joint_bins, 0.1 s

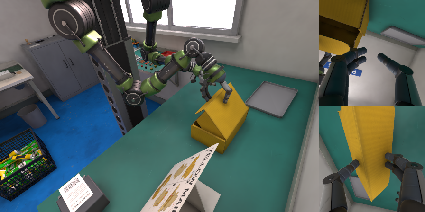R joints -40 18 112 -31 -86 -150, 535 57 172, 21 0 -98, -98 1 -21, 59, tips 0 -38 145, 12 38 146, -12 38 147. L joints -16 -34 136 -59 -64 -27, 448 235 145, 95 -4 -30, -2 98 -22, 25, tips 0 22 145, 12 -20 147, -12 -20 147. Torso joints 585. Base. Camera 745 -477 602, -57 52 -63, 74 66 -12

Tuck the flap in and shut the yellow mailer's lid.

127 126 129 126 132 130 84 128 129 129 128 128 128 128 128 128 128 128 128 128 128 128 50 128 128 128 128 128 128 128 128 128 128 128 128 128
